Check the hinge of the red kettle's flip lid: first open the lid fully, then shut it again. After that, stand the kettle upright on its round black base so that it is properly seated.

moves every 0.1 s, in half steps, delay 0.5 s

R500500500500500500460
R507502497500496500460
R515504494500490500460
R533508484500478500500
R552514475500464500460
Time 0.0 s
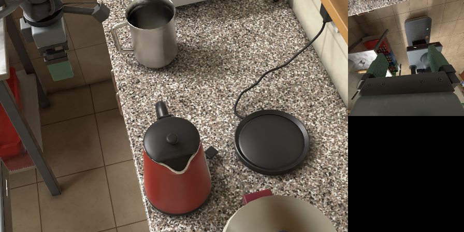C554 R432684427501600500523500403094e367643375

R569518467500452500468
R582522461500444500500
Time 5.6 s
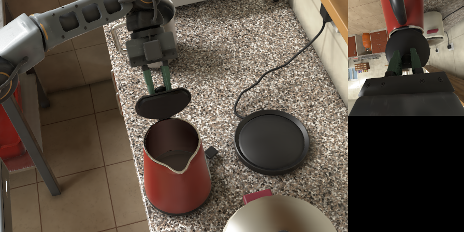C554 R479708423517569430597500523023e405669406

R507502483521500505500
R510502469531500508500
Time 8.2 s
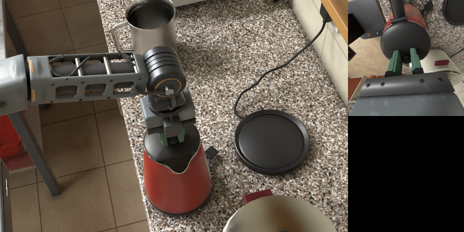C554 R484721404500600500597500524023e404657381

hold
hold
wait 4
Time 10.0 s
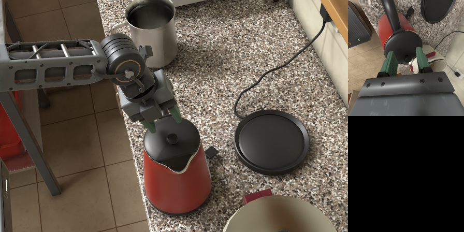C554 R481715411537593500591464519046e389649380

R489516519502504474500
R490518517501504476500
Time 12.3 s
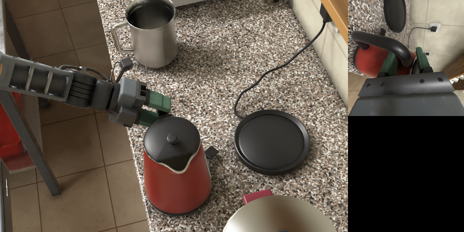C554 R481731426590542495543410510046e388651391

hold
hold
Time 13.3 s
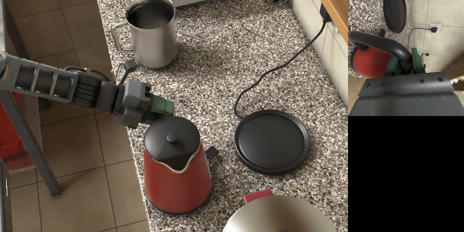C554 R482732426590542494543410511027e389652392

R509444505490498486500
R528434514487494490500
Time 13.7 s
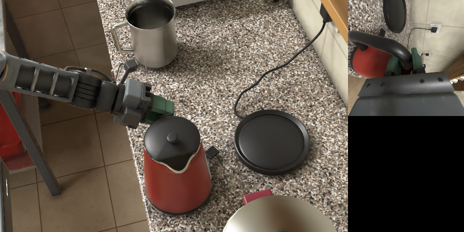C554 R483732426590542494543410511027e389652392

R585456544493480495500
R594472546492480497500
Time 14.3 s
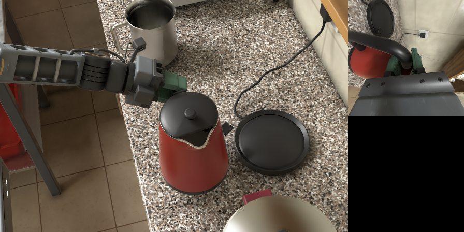C554 R493716432593538500537408515027e389651390

R576516535494484497500
R553526526494490497500
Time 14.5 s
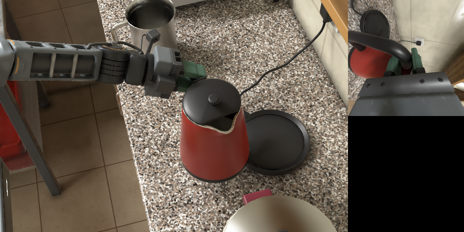C554 R503714437592537508536408518027e395655392

R532530515493496495500
R511524506
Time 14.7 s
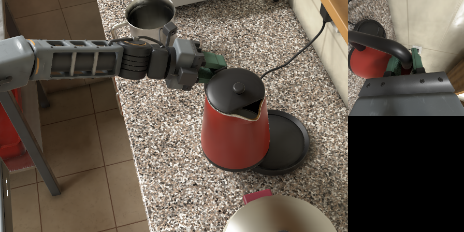C554 R514713442592537514534408520027e402661395

R502510502494500497500
R496498499
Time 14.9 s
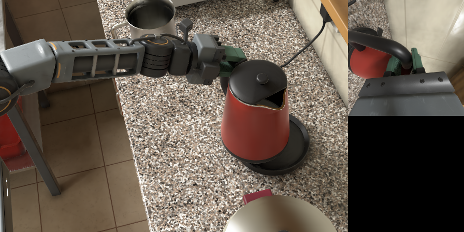C554 R524715447590537521532408523027e409668397

hold
hold
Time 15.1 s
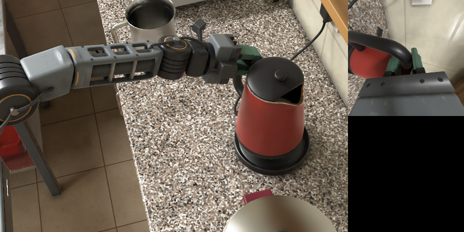C554 R531718450589537525531408524027e415675399

R500492500493500493500
R498492500
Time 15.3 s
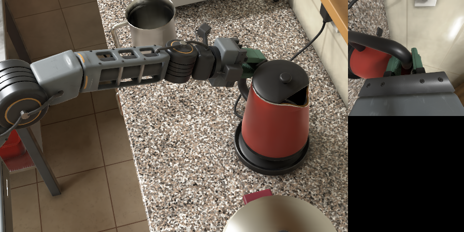C554 R533722451589537525531408525027e417679400

R498492498
R497494493
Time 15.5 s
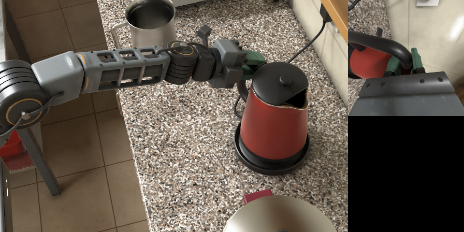C554 R533723451589538525532409525027e417679400

R497500492493500495500
R497506493
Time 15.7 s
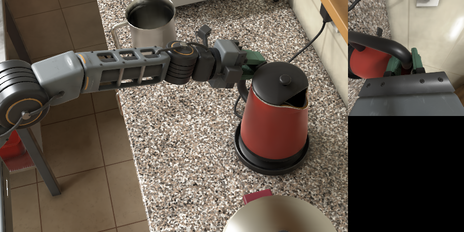C554 R533723451589538525531409525027e417679400

R498510498
R498508498
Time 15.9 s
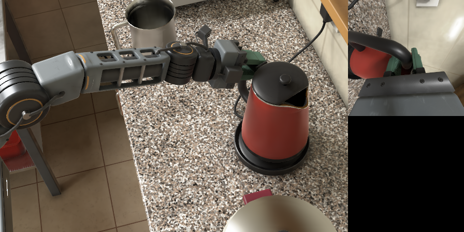C554 R533723451589537525531408526027e417679400

R498506498
R496502497
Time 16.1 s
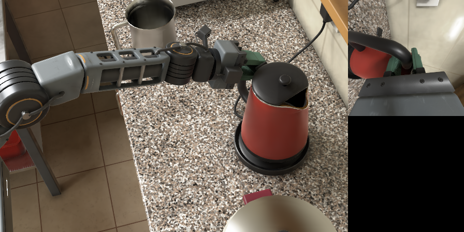C554 R533723451589537525531408526027e417679400

R496500499
hold
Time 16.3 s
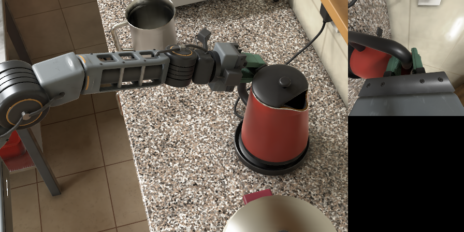C554 R533725450590537525530409527027e417679400

hold
hold
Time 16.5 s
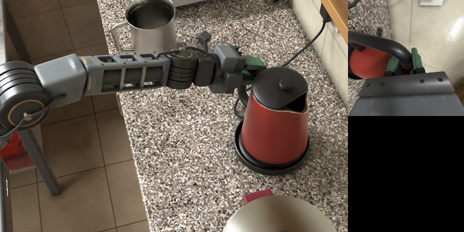C554 R533727450589537525530409527027e418680400

R500506498500500502516
hold
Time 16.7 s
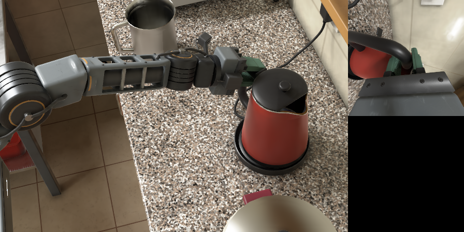C554 R533727450590537525530409527027e418680400

hold
hold
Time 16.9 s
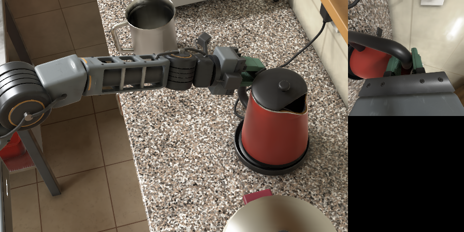C554 R533727450590536525530408527027e418680400

hold
R498502500
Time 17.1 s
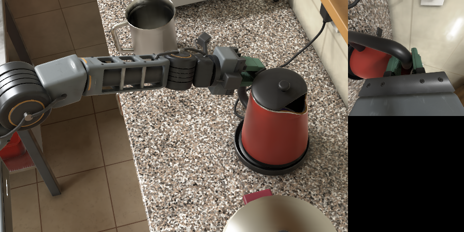C554 R533727450590536525530408527027e418680400

R494498499
R486494496
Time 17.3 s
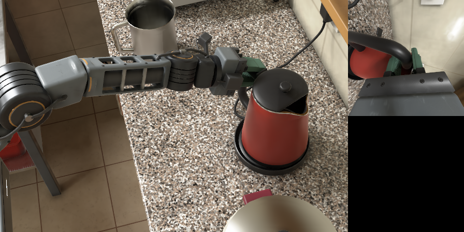C554 R533727450589537525531408526027e418680400

R467486491
R446474484
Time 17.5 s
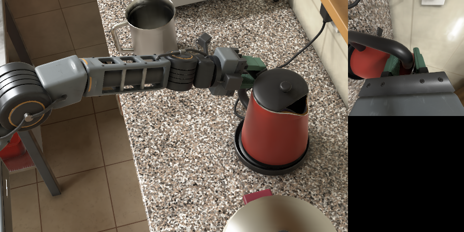C554 R533728450589537525531409527039e418680400

R428462480500500500540
R419456476500500500540
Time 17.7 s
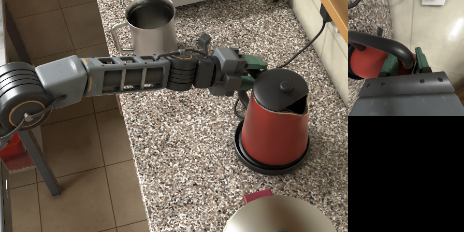C554 R533728450589537525531409527043e418680400

R419452476500500500540
R424452479500500502540
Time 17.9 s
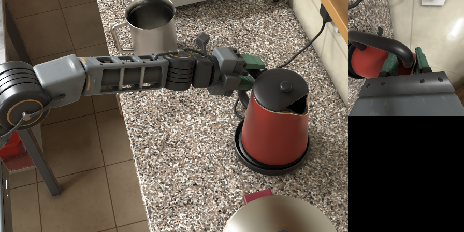C554 R532727450589537525530409527043e417679400

R440460483500500502540
R461472488500502500539
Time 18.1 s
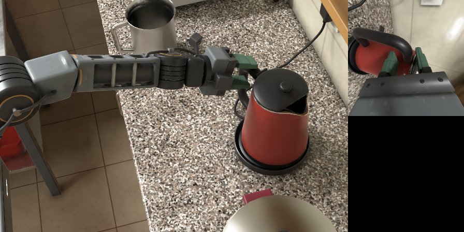C554 R526725448589537525530409527043e413673399

R481484493
hold
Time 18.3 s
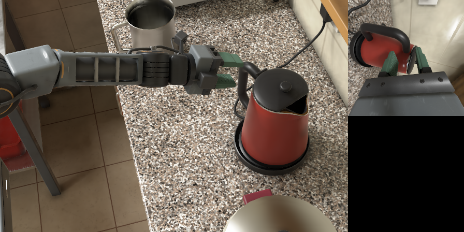C554 R518720446590537525530409527043e407665396

hold
hold
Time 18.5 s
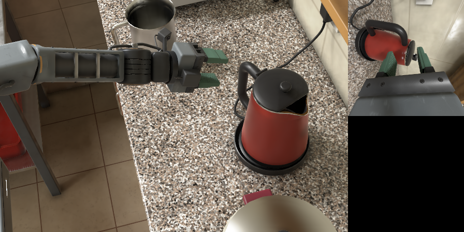C554 R509715444590537525530409527054e400658393

hold
hold
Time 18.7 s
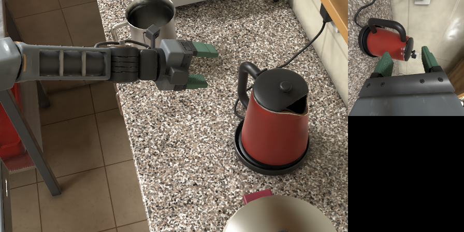C554 R505712443590537525530409527068e396655391

hold
hold
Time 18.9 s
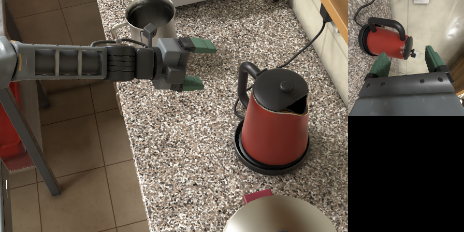C554 R504711442590537524530408527083e395654391

hold
hold
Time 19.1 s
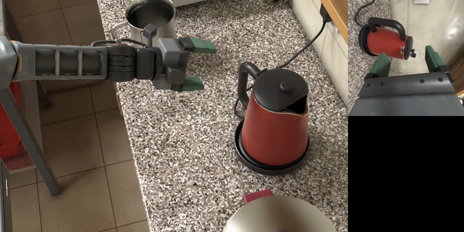C554 R504711442590537524530409527087e395654391

hold
hold
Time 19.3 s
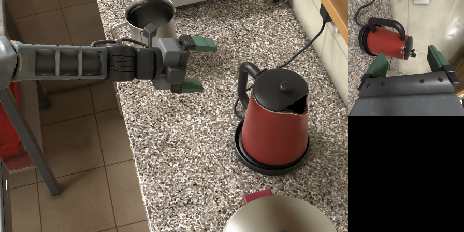C554 R504711442590537524530409527093e395654391

hold
hold
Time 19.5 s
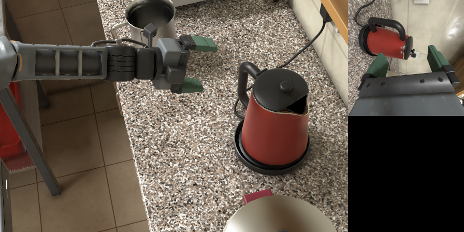C554 R504711442590537524530409527093e395654391

hold
hold
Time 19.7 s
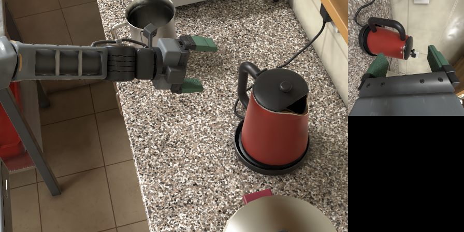C554 R504711442590537524530409527093e395654391

hold
hold
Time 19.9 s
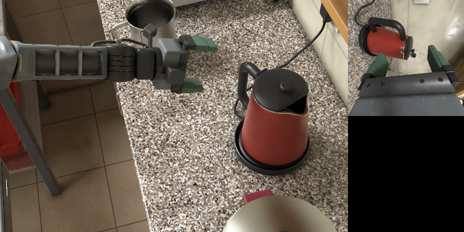C554 R504711442590537524530409527093e395654391

done
